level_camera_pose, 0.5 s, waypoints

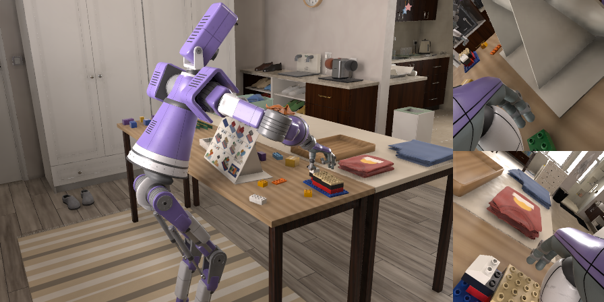R 384 615 1662, 12 99 3, 90 -12 41, 66, tips 16 16 107, 22 97 126, 3 97 126, -10 41 66. L 72 649 2210, 0 100 0, -19 0 98, 46, tips 15 -17 124, 23 -78 125, 6 -78 125, -10 -41 66. Base. Camera 1498, -1 30 95, 100 3 0
R596654665512599503590488541066t500500500i500500500m500500500r500500500 L518662802500600500481500598046t500500500i500500500m500500500r500500500 B500500500

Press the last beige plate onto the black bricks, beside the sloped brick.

R591655664489599496591512540066m500501500
